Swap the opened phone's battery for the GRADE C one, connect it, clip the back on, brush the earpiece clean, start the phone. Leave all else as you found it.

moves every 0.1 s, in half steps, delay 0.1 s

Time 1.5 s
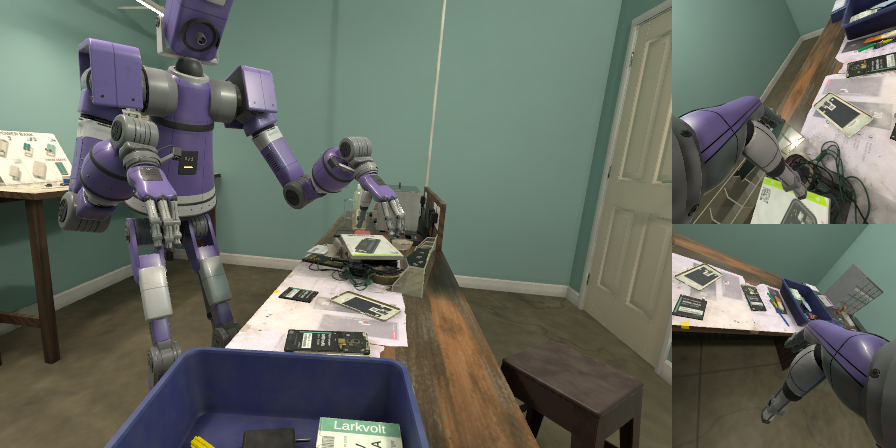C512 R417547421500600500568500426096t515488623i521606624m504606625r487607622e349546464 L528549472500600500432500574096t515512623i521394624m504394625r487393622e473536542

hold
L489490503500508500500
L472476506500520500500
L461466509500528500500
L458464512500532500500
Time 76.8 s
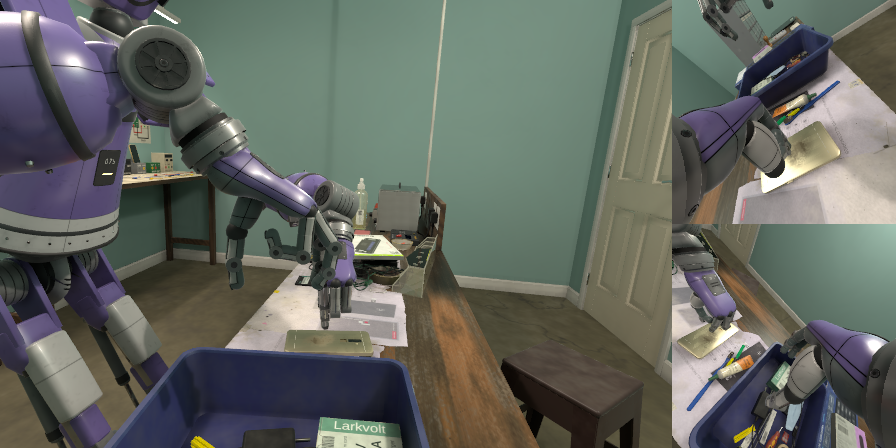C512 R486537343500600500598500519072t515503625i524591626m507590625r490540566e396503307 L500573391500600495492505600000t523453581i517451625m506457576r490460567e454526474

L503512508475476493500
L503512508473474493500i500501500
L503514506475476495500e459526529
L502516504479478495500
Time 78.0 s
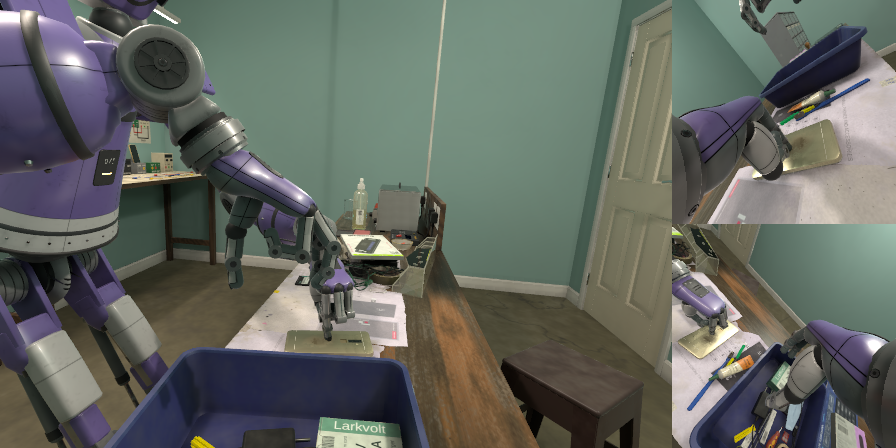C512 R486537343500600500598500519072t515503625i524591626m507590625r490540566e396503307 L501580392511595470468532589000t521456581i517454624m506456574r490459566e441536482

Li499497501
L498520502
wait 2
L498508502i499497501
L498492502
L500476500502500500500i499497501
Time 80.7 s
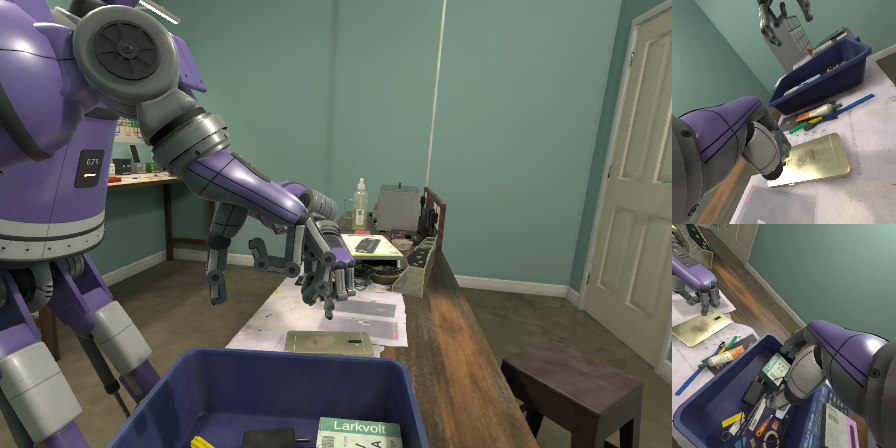C512 R485537332500600500598500520072t515503625i524591626m507590625r490540566e394503296 L501570392511595471468531589000t521455581i517452624m506456574r490459566e439533482

L506502530 B500486500
L503500524 B500488500
L502500520 B500489500
L504500518 B500492500
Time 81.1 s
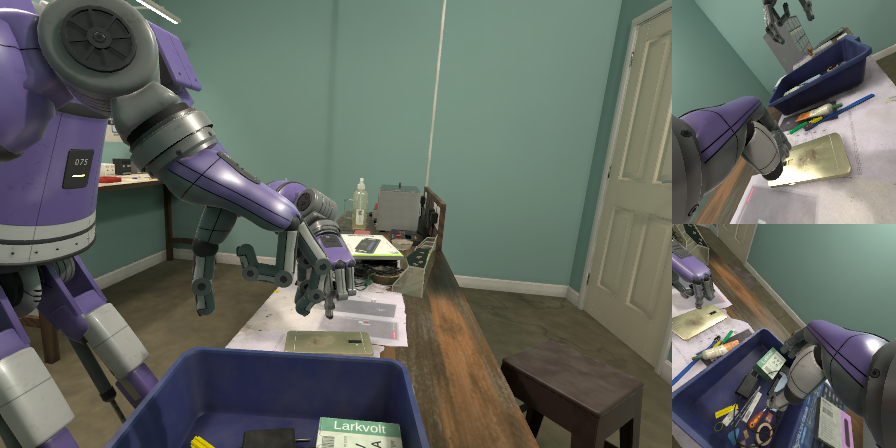C512 R484537326500600500598500520072t515503625i524591626m507590625r490540566e393503291 L501569392511595471468531589000t521455581i517452624m506456574r490459566e438532480

L504500514 B500494500
L501500508 B500496500
hold
hold
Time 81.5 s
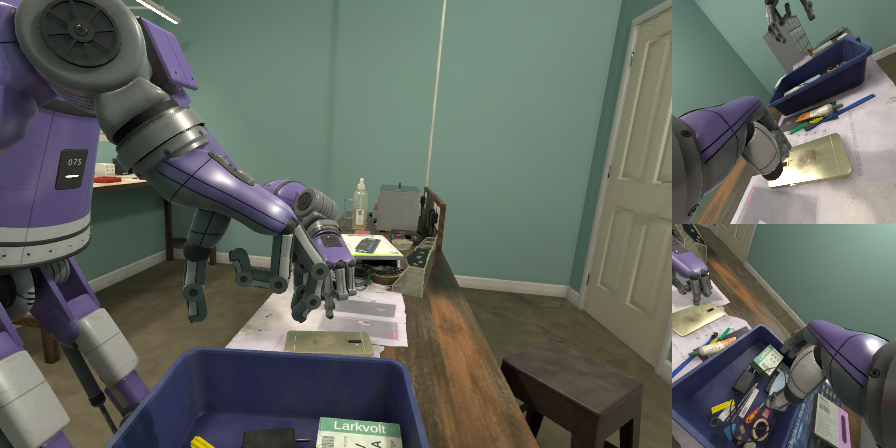C512 R483537324500600500598500520072t515503625i524591626m507590625r490540566e393503288 L501569392511595471468531590000t521455581i517452624m506456574r490459566e437531479

hold
hold
Lt499500504i499495502
Lt498504522i497479505
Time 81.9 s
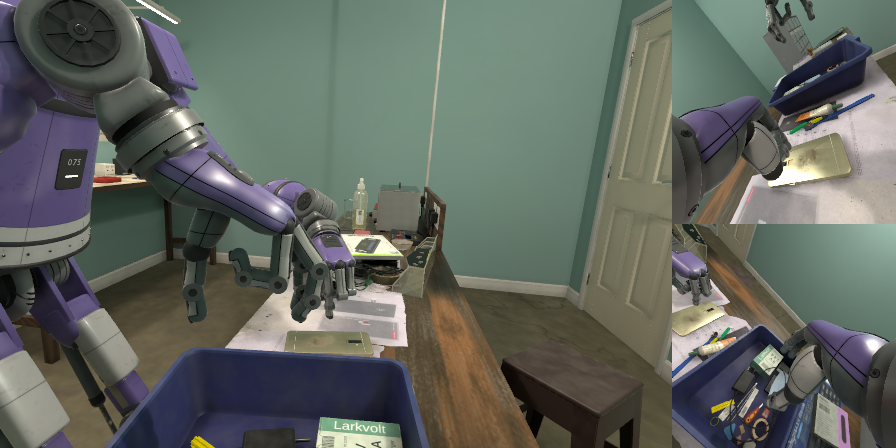C512 R483537324500600500598500520072t515503625i524591626m507590625r490540566e393503288 L501569392511595471468531589000t521455581i517452624m506456574r490459566e437531479

Lt496524540i497459503
Lt495548538i499452498
Lt496552521i500461495
Lt498533505
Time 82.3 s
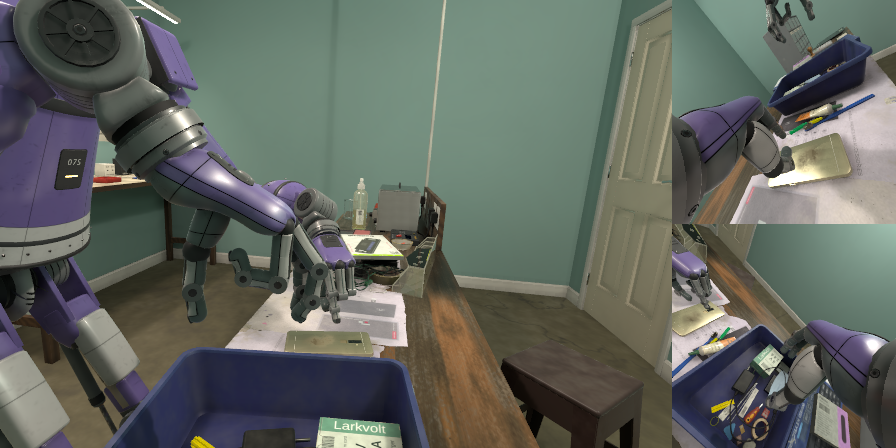C512 R483537324500600500598500520072t515503625i524591626m507590625r490540566e393503288 L501569392511595471468531589024t517475619i514416628m506456574r490459566e437531479

Lt499515498
Lt500506499
Lt500504499
Lt500500501i501501500
L496500499506506501500t499493501i500505501
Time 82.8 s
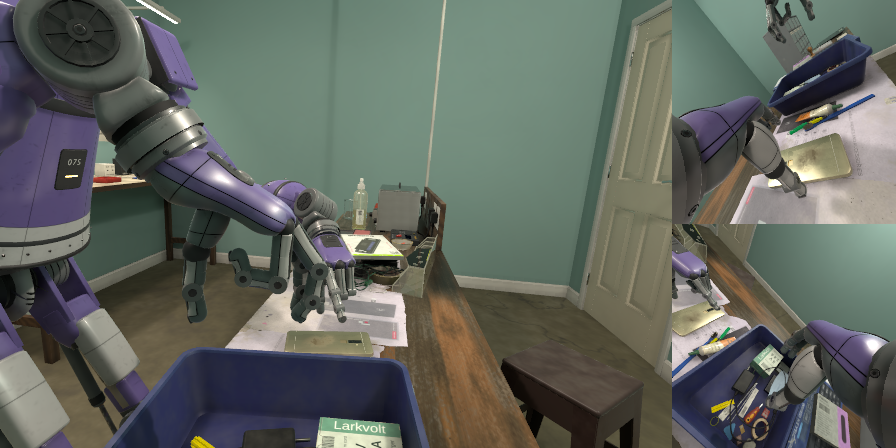C512 R483537324500600500598500520072t515503625i524591626m507590625r490540566e393503288 L501569392511595471468531589072t515512623i515395624m506456574r490459566e437531479

L489502493517516504500t500495501
L485504490525524505500t500496501
L481504490527526507500t500495502i500502501m500500499r500500499
L481504490527526507500t500499500i500497499m501500500r500501500
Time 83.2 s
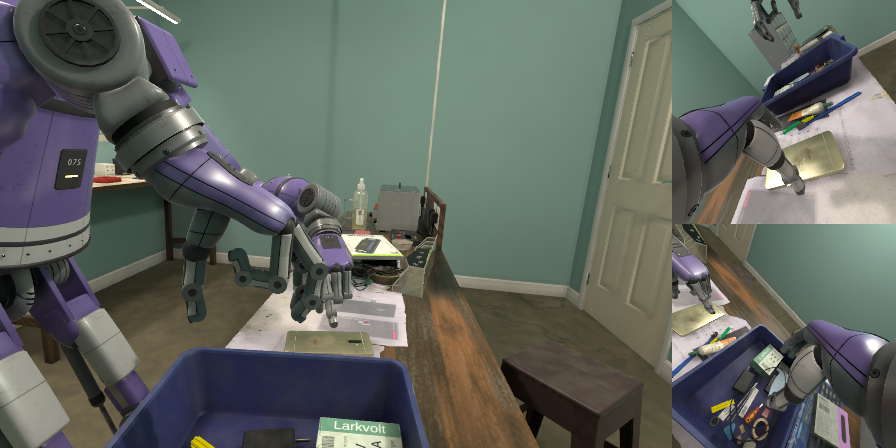C512 R483537324500600500598500520072t515503625i524591626m507590625r490540566e393503288 L499570392506598480477521595062t515507624i515403626m506456574r490459566e441529477

L483504492527526505500t500500501i500497499m501500500
L487502494521518503500t500497501i500503501m500500498r500500498
Lt500501500i500499500m499500500r500499500
L498500500502502502500t500496501i500504501m499500499r500499499
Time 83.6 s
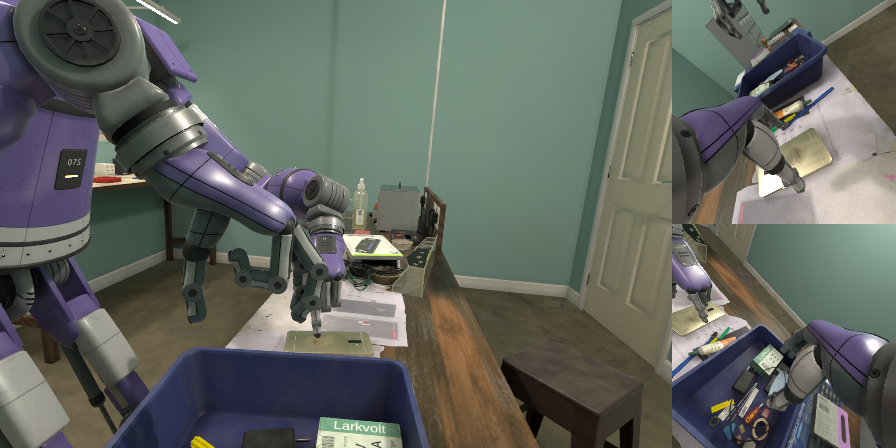C512 R483537323500600500598500520072t515503625i524591626m507590625r490540566e393503288 L495571391501600497493503600061t515505625i515402626m507456574r490460566e448525472

Lt500494501i500506501m500500497r500500497
Lr500500497
Lm500500497r500500497
Lt500507498i500493498m500500504r500500503
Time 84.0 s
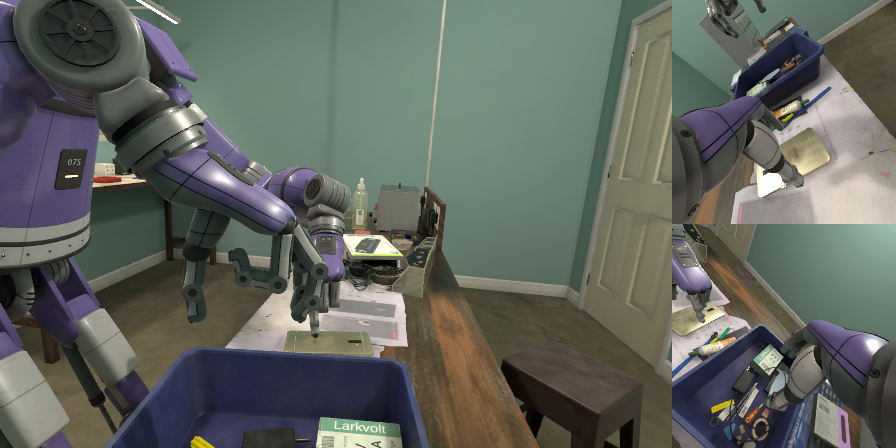C512 R483537324500600500598500520072t515503625i524591626m507590625r490540566e393503288 L495571391500600498494502600051t515499626i515408627m506456571r490459563e449525471

Lt500506499i500495499m500500504
Lt500500499i500501500m500500501r500500501
Lt500502500i500499500m500500501r500500501
Lt500497500i500503500m500500499r500500499
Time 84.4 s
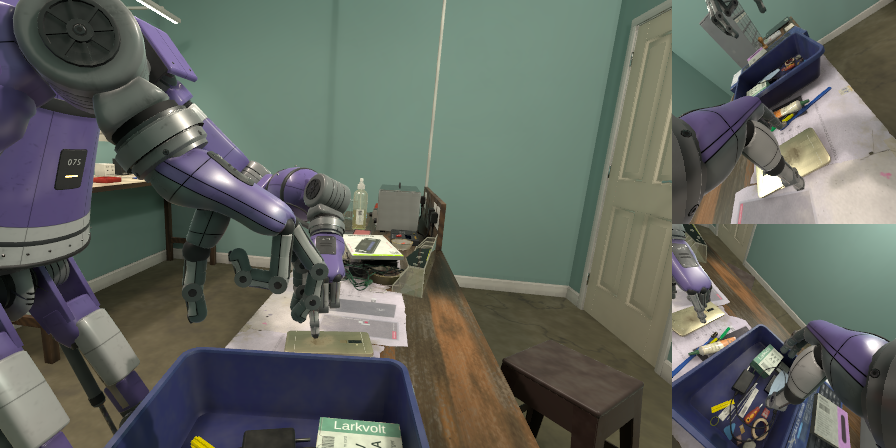C512 R483537324500600500598500520072t515503625i524591626m507590625r490540566e393503288 L495571391500600498494502600057t515503625i515405626m506456573r490460565e449525471

Lt500496500i500504500m500500497r500500497
Lt500494501r500500497
L500502498t500505499i500494499m500500502r500500502
L502518498
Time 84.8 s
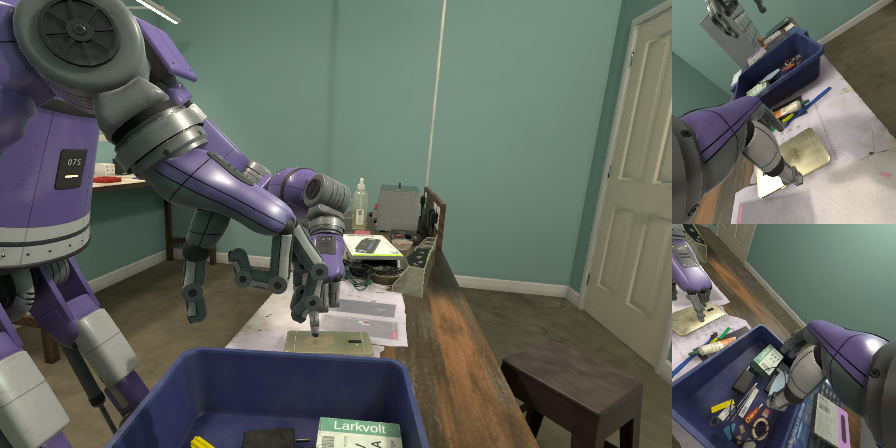C512 R483537324500600500598500520072t515503625i524591626m507590625r490540566e393503288 L495571391500600498494502600050t515498626i515410627m506456570r490460562e449525471

L502534498
L500538498
L500534500
L500528500
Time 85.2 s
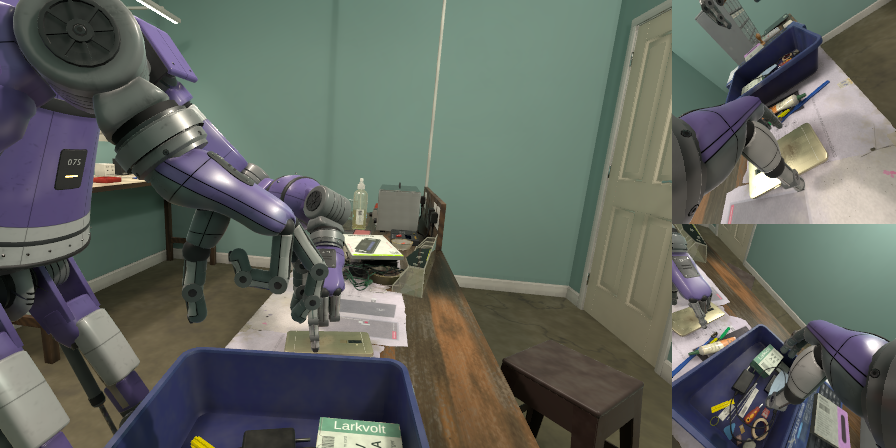C512 R483537324500600500598500520072t515503625i524591626m507590625r490540566e393503288 L495577390500600498494502600061t515505625i515402626m506456574r490459566e448526470

L500520500
L500510500
hold
hold
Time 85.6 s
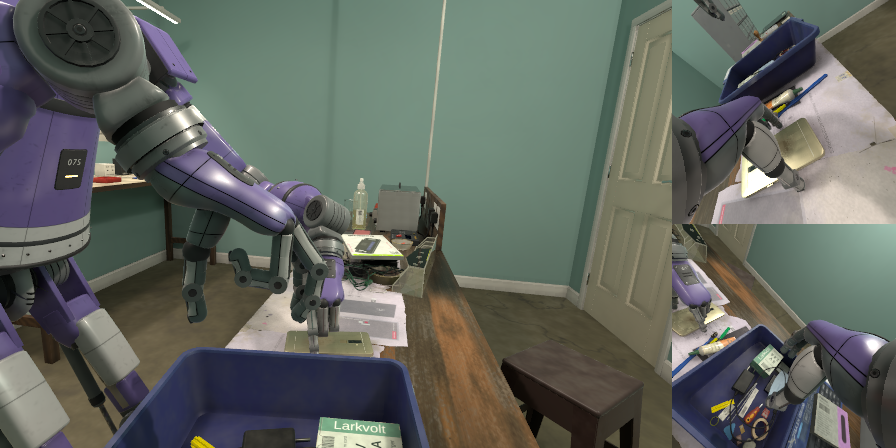C512 R483537324500600500598500520072t515503625i524591626m507590625r490540566e393503288 L495581390500600498494502600061t515505625i515402626m506456574r490459566e447528469

Lt500499500i500502500
Lt500493500i500507500
Lt500491498i500509497
Lt500494499i500501500
Lt500496501i500504501m500500498r500500499
Lt500491501i500509501m500500497r500500497
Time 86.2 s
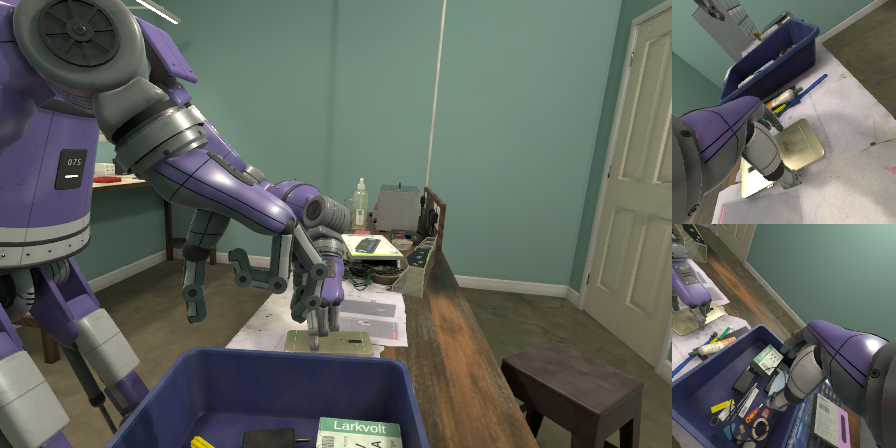C512 R483537324500600500598500520072t515503625i524591626m507590625r490540566e393503288 L495581390500600498494502600050t515497624i515408625m506456574r490459566e447528469

Lt500490501i501512499m500500497
Lm500500497r500500497
Lm500500497r500500497
Lm500500497
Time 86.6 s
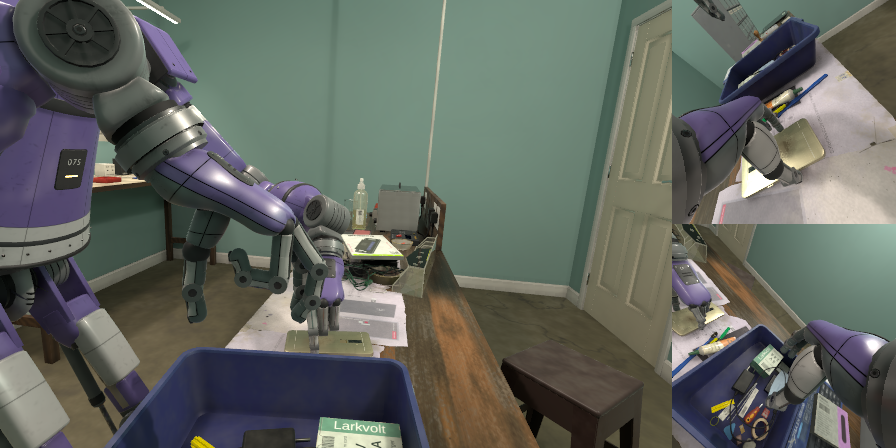C512 R483537324500600500598500520072t515503625i524591626m507590625r490540566e393503288 L495581390500600498494502600047t515496625i515411625m506456570r490459562e447528469

Lm500500497r500500497
L496500500m500500497r500499497
L479500509
L458500519m500500497r500499497
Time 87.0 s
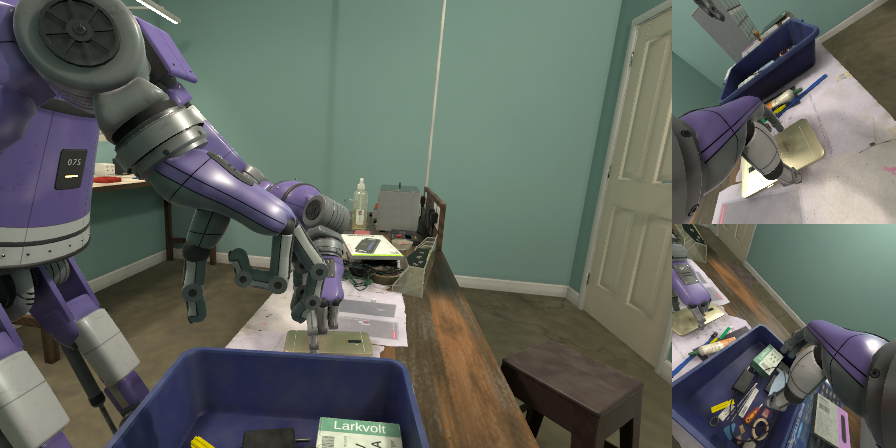C512 R483537324500600500598500520072t515503625i524591626m507590625r490540566e393503288 L495581390500600498494502600047t515496625i515412624m506456567r490459559e447528469

L449502524500498500500
L447502525
L447502525500498500500t501493500i500506500m500499499r500499500
L449502524
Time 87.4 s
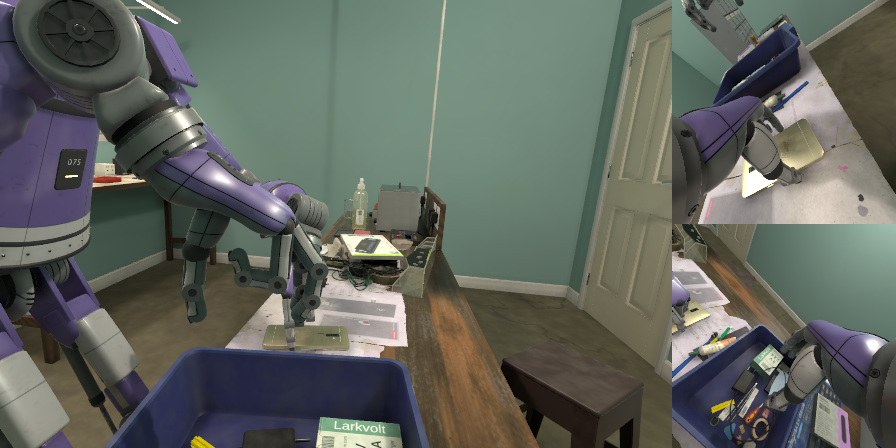C512 R483537324500600500598500520072t515503625i524591626m507590625r490540566e393503288 L484581395501600498492502600047t515496625i515412624m506456564r490458556e440530477

L449502524500498502500
L447502525t501494500i501507500m500500501r500500501
L449502524502498502500
L449502524502498500500
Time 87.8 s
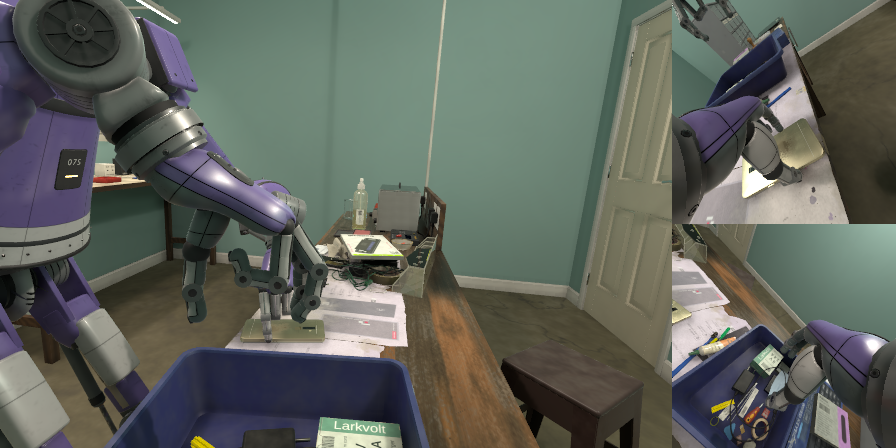C512 R483537324500600500598500520072t515503625i524591626m507590625r490540566e393503288 L473581400500600498491502600047t515495625i515411624m506455564r490457557e433530486

L446502523500498500500
L450502522500498502500
L471502514
L491502505
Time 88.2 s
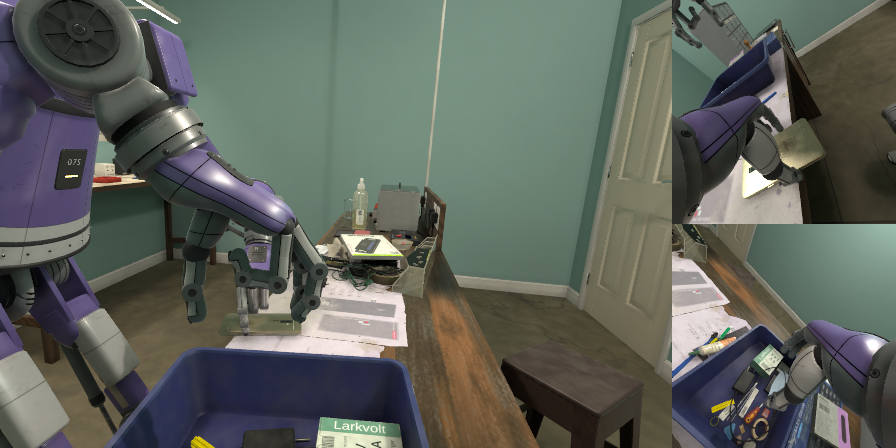C512 R483537324500600500598500520072t515503625i524591626m507590625r490540566e393503288 L462581405500600498489502599047t516495625i515412624m506455565r490457557e426530494

hold
hold
L500496500t500495500i500505500m500500501
L500490500t500498500i500502500m500500501
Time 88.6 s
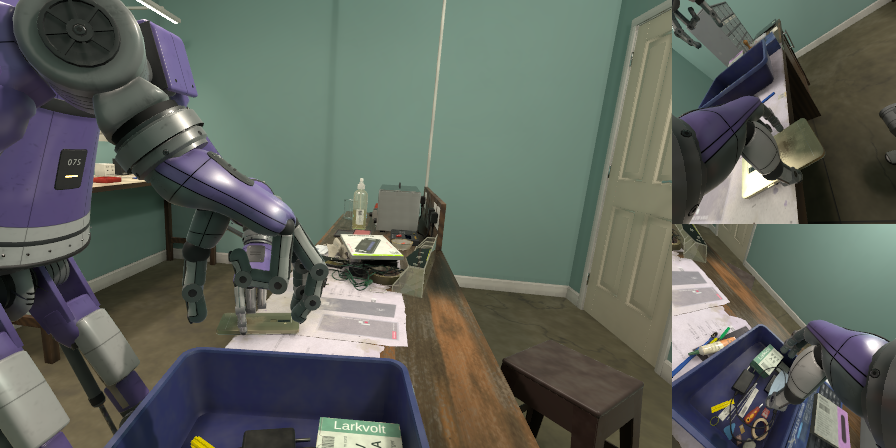C512 R483537324500600500598500520072t515503625i524591626m507590625r490540566e393503288 L462581405500600498489502599047t516495625i515412624m506455565r490457557e425530494

L500488500t500501500i500499501m500500499
L500486500t500503500i500496501m500500499
L488482498t500507500i500493501m500501502r500501502
L473480497t500509500i500491501m500501506r500501505
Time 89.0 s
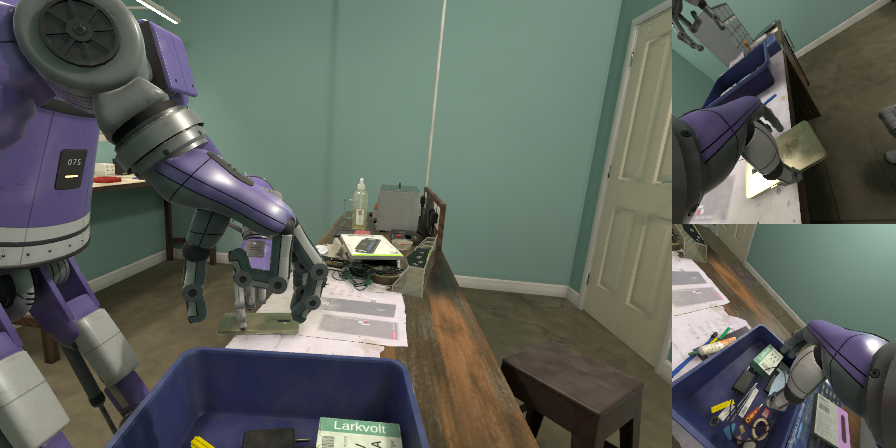C512 R483537324500600500598500520072t515503625i524591626m507590625r490540566e393503288 L462578406500600498489502599048t516496625i515410625m506455564r490458557e425529495

L463480496m500500506r500502506
L463482496i500496500m500500506r500501505
L475490497m500500504r500501504
Lm500500503
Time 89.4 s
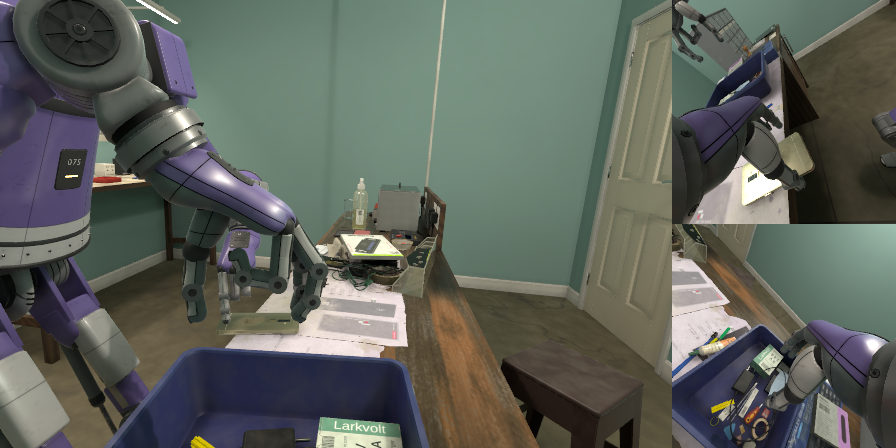C512 R483537324500600500598500520072t515503625i524591626m507590625r490540566e393503288 L454574405500600498489502599060t516504625i515402626m506456572r490460564e423529496

L500500498500500500500m500500502
L500500500
L500502500
L500516500
L500530498500498500500
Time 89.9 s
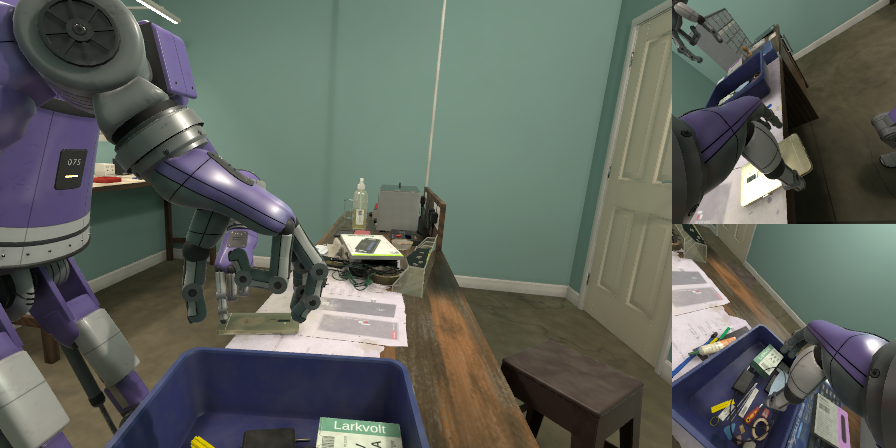C512 R483537324500600500598500520072t515503625i524591626m507590625r490540566e393503288 L454574405500600498489502599060t516504625i515402625m506456574r490460566e423529497

L498532500
L498526500
L500520500
L500518500
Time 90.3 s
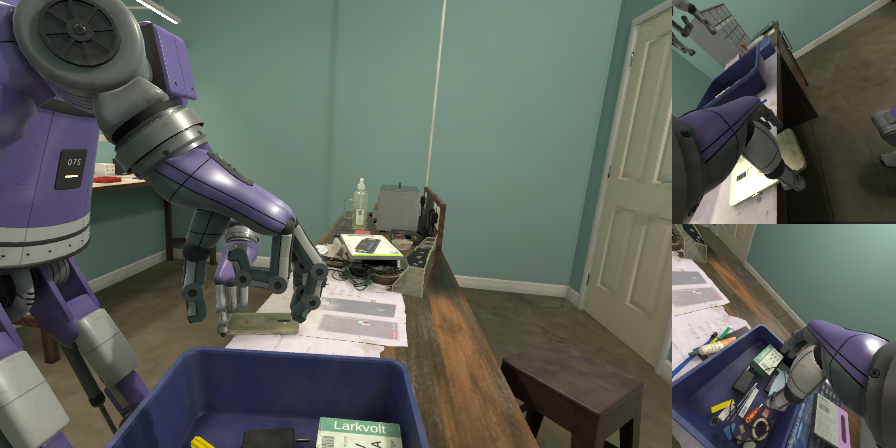C512 R483537324500600500598500520072t515503625i524591626m507590625r490540566e393503288 L454580405500600498488502599060t516504625i515402625m506456574r490460566e421530496

hold
L500504500
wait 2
Lt499498500i500503500
Lt499496500i500505500
hold
Lt500496500i500504500
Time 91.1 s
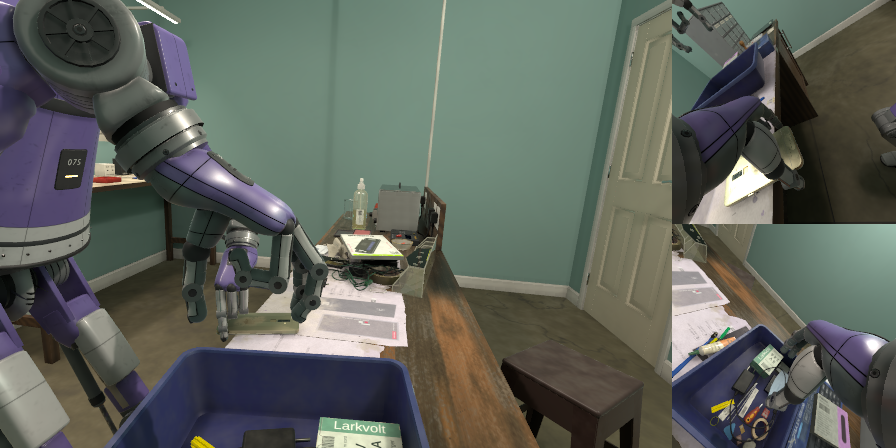C512 R483537324500600500598500520072t515503625i524591626m507590625r490540566e393503288 L454582405500600498488502599056t515501625i515406626m506456574r490460566e420531495

Lt500496500i500504499
Lt500496499i500504497
Lt500496497i500505494
Lt500496497i500502499
Lt500495501i500505502m500500499
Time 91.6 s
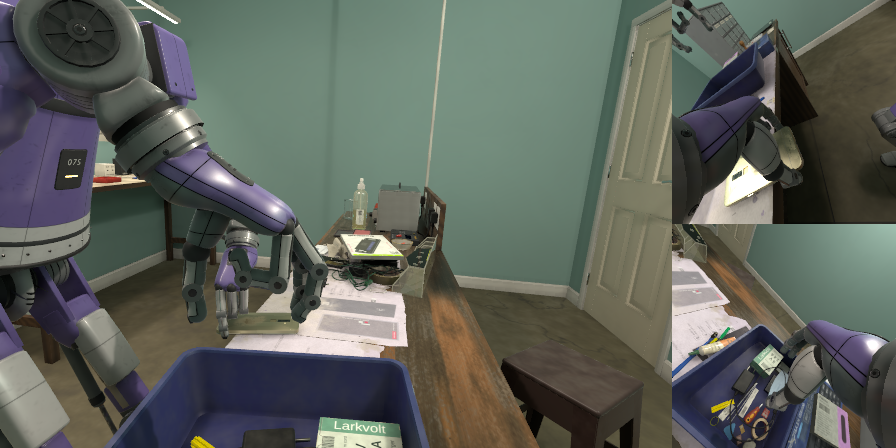C512 R483537324500600500598500520072t515503625i524591626m507590625r490540566e393503288 L454582405500600498488502599049t515497624i515410623m506456574r490460566e420531495

Lt500492503i500510504m500500497r500500497
Lt500490503i501514502
Lm500500497
Lt501487500i501512498m500500497r500500497
